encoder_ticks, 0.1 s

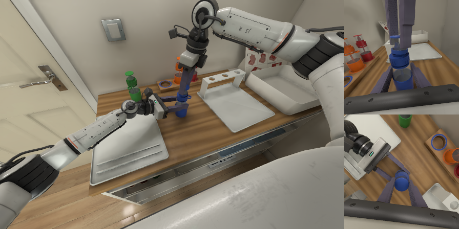R joints 97 46 -84 91 -85 92 6, 524 -224 1032, 11 11 -99, 65 -76 -1, 42. L joints 59 8 -76 68 -60 27 -65, 530 -223 945, 14 -95 -27, -99 -15 0, 57. Torso joints 374. Base. Head -20 49. Camera 143 -27 1341, 62 -23 -75, -34 -94 0
3151,2569,1094,3085,1081,3098,2111,42,2723,2138,1181,2823,1365,2353,1303,57,374,0,0,2048,1819,2602

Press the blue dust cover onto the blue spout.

3154,2548,1088,3062,1081,3110,2109,33,2722,2138,1182,2822,1366,2354,1303,47,374,0,0,2048,1819,2602
